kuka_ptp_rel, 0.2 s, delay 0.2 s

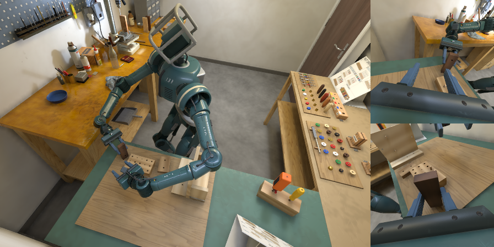R joints 64 7 -80 60 -56 60 -81, 461 145 81, -32 81 -50, 93 37 0, 40. L joints 51 75 -65 87 -27 55 -91, 493 305 161, 34 -86 -37, -93 -36 -1, 61. Torso joints 389. Base. Camera 449 817 978, -34 -58 -74, -89 46 5

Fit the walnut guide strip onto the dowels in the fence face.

R: PTP_REL {A1 0.43, A2 0.29, A3 0.02, A4 0.76, A5 0.00, A6 -0.07, A7 0.73}
R: GRIP(29.1)
L: PTP_REL {A1 0.74, A2 0.50, A3 0.27, A4 0.69, A5 -0.39, A6 0.16, A7 1.25}
